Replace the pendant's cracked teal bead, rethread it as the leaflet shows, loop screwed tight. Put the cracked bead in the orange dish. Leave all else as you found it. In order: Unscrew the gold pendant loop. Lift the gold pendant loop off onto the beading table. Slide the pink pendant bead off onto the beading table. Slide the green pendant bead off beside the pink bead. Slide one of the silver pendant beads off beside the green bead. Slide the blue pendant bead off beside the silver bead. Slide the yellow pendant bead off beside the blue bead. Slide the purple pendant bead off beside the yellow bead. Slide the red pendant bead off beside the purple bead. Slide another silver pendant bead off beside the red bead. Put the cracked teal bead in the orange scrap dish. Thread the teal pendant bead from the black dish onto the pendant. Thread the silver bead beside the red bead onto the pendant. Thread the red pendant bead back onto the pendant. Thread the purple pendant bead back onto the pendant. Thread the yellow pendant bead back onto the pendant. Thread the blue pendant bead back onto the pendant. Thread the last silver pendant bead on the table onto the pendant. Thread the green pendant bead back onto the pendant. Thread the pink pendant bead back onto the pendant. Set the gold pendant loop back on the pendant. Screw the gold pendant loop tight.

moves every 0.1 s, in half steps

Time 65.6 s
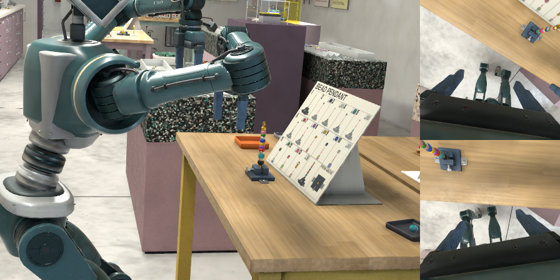C513 R517580660500600501546501411110e520536585 L487561727500600500546500411110e427519770

hold
B505501498
B516502492
B532504485
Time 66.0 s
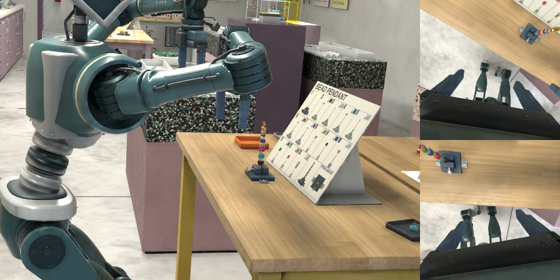C513 R519580660500600501545501410110e522536585 L491560728501600500545500411110e430519771

B546506479
B555507475
B557507474
B552506476
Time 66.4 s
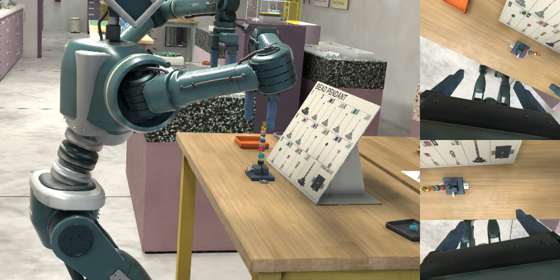C513 R539580666500600501538501408110e534536590 L516561735500600500538500408110e456519782

B542505480
B528504487
hold
hold
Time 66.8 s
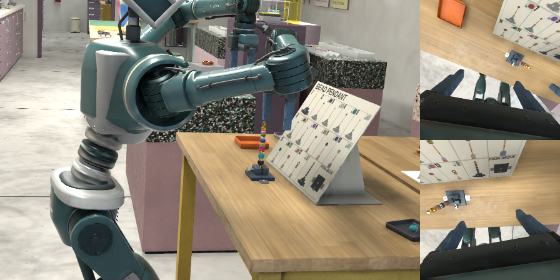C513 R548581667500600501535501406110e543536592 L527561737500600500535500406110e472519787

hold
hold
hold
hold
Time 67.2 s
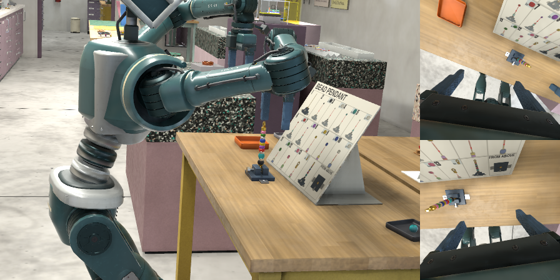C513 R547580667500600501535501406110e542536592 L526561737500600500535500406110e471519787

hold
R496500476 L509508482500488500488
R491500453498500500500 L523520463500476500465
R485500430 L537532438500470500500
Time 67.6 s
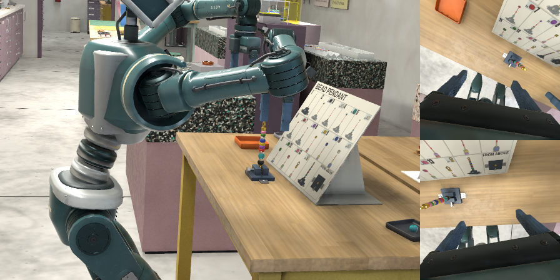C513 R546580661500600500535500406110e540537588 L529563732500600500545500411093e474518785

R483500420 L546538422500468500460
R482500416 L549542415500470500463e563494433
R482500414 L553546413500470500460e561498425
R482500416 L549546417500470498460e558504428
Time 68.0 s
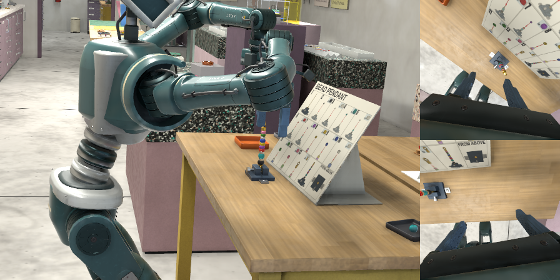C513 R542580643500600501535500406110e531543573 L539572715500600500564501423057e487518771

R482500418 L545548426500468498467e550512433
R485500432 L529548452500470498500
R488500449 L514544477500464500500
R495498472 L505526495500436500500
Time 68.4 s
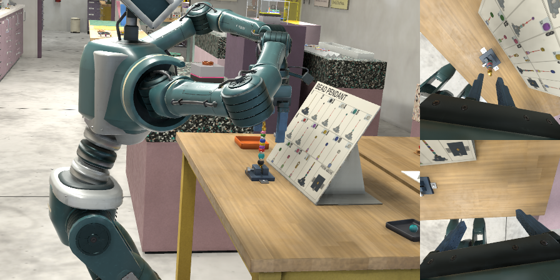C513 R540580630500600501535500406110e520549562 L545582706500600501582501442029e495520761

L502508500500404498500
L500500500500390498500e486470488
L498500500500394500500
L500500500500432500500
